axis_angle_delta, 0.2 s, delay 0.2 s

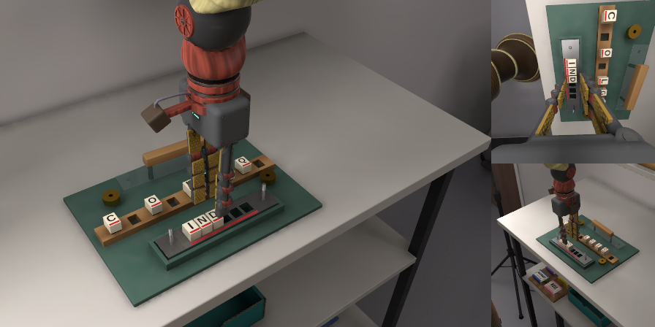R 557 80 80, 1 0 -100, 100 9 1, 31. Camera 69 340 597, 65 -42 -64, -52 -86 3

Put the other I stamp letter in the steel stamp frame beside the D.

position: 4.9 -4.0 2.1; rotation: -0.21 0.95 -0.21 0.2
